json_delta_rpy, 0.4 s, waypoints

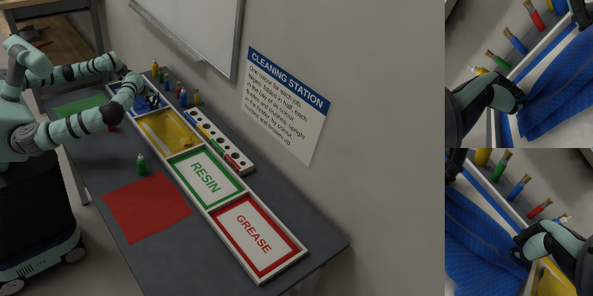R 718 -117 13, 0 4 -100, 100 3 0, 0, tips 13 33 104, 21 44 105, 4 48 105. L 712 58 13, -1 0 -100, -100 -2 1, 0, tips 13 -33 104, 18 -43 105, 4 -43 105. Base. Camera 95 -1402 1066, 47 56 -68, 80 -60 7

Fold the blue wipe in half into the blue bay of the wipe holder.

{"right": {"position": {"x": 0.3, "y": -0.2, "z": 0.5}, "rotation": {"roll": -0.1, "pitch": 0.0, "yaw": 0.0}, "thumb": {"thumb_x": -0.1, "thumb_y": 3.7, "thumb_z": -0.8}, "index": {"index_x": -3.8, "index_y": -2.2, "index_z": -0.7}, "middle": {"middle_x": -0.1, "middle_y": -2.1, "middle_z": 0.0}}, "left": {"position": {"x": -0.1, "y": 0.1, "z": 0.3}, "rotation": {"roll": 0.1, "pitch": 0.0, "yaw": 0.0}, "thumb": {"thumb_x": -0.3, "thumb_y": -2.0, "thumb_z": -0.7}, "index": {"index_x": -0.5, "index_y": 4.0, "index_z": -0.9}, "middle": {"middle_x": -0.1, "middle_y": 1.9, "middle_z": -0.8}}}
